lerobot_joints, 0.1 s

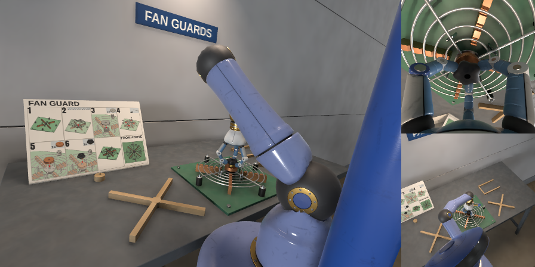R joints -19 47 -69 103 49 66 172, 459 -215 70, 0 1 -100, -52 85 1, 39, tips 0 -28 134, 26 12 135, -21 14 134. Torso joints 514. Base. Camera -96 388 395, 77 -59 -25, -58 -81 10
{"j1.pos": -18.9, "j2.pos": 47.2, "j3.pos": -68.6, "j4.pos": 103.1, "j5.pos": 48.6, "j6.pos": 66.0, "j7.pos": 172.3, "grip.pos": 27, "thumb_x.pos": 0.0, "thumb_y.pos": -28.1, "thumb_z.pos": 134.2, "index_x.pos": 26.3, "index_y.pos": 12.5, "index_z.pos": 134.9, "middle_x.pos": -20.7, "middle_y.pos": 13.9, "middle_z.pos": 133.7, "t1.pos": 514.0, "forward.pos": 0.0, "left.pos": 0.0, "turn_left.pos": 0.0}

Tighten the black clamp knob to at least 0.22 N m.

{"j1.pos": -20.7, "j2.pos": 51.1, "j3.pos": -73.2, "j4.pos": 103.0, "j5.pos": 52.9, "j6.pos": 69.3, "j7.pos": 173.0, "grip.pos": 17, "thumb_x.pos": 0.0, "thumb_y.pos": -13.4, "thumb_z.pos": 126.4, "index_x.pos": 3.5, "index_y.pos": 2.1, "index_z.pos": 120.9, "middle_x.pos": -8.8, "middle_y.pos": -0.2, "middle_z.pos": 125.7, "t1.pos": 514.2, "forward.pos": 0.0, "left.pos": -0.1, "turn_left.pos": 0.0}
